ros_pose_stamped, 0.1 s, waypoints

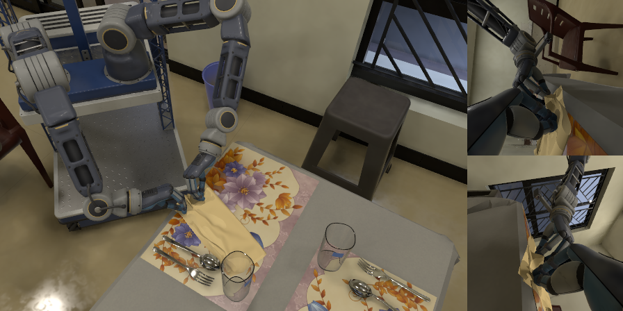R 754 199 12, 32 63 -70, -30 77 56, 0, tips 12 37 103, 19 41 105, 4 39 105, -11 38 102. L 735 249 16, 59 -2 -81, -35 90 -27, 0, tips 11 -35 104, 18 -42 105, 3 -42 105, -10 -42 102. Camera 1345 150 937, -60 19 -77, 28 96 2
right_pose: {position: {x: 0.7541, y: 0.1985, z: 0.0115}, orientation: {x: -0.089, y: 0.918, z: 0.325, w: 0.207}}
right_gripper: {position: 0.0000}
right_thumb: {thumb_x: 0.0122, thumb_y: 0.0370, thumb_z: 0.1033}
right_index: {index_x: 0.0190, index_y: 0.0410, index_z: 0.1052}
right_middle: {middle_x: 0.0035, middle_y: 0.0389, middle_z: 0.1052}
right_ring: {ring_x: -0.0110, ring_y: 0.0383, ring_z: 0.1021}
left_pose: {position: {x: 0.7348, y: 0.2491, z: 0.0164}, orientation: {x: -0.213, y: 0.926, z: -0.078, w: 0.302}}
left_gripper: {position: 0.0000}
left_thumb: {thumb_x: 0.0115, thumb_y: -0.0348, thumb_z: 0.1041}
left_index: {index_x: 0.0179, index_y: -0.0419, index_z: 0.1054}
left_middle: {middle_x: 0.0032, middle_y: -0.0417, middle_z: 0.1049}
left_ring: {ring_x: -0.0105, ring_y: -0.0422, ring_z: 0.1022}

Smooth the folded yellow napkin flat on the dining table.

right_pose: {position: {x: 0.7541, y: 0.1986, z: 0.0114}, orientation: {x: -0.089, y: 0.920, z: 0.322, w: 0.205}}
right_thumb: {thumb_x: 0.0143, thumb_y: 0.0487, thumb_z: 0.0983}
right_index: {index_x: 0.0168, index_y: 0.0329, index_z: 0.1021}
right_middle: {middle_x: 0.0041, middle_y: 0.0355, middle_z: 0.1031}
left_pose: {position: {x: 0.7324, y: 0.2523, z: 0.0159}, orientation: {x: -0.213, y: 0.925, z: -0.081, w: 0.303}}
left_thumb: {thumb_x: 0.0125, thumb_y: -0.0437, thumb_z: 0.1011}
left_index: {index_x: 0.0179, index_y: -0.0369, index_z: 0.1034}
left_middle: {middle_x: 0.0032, middle_y: -0.0397, middle_z: 0.1039}
left_ring: {ring_x: -0.0105, ring_y: -0.0382, ring_z: 0.1022}
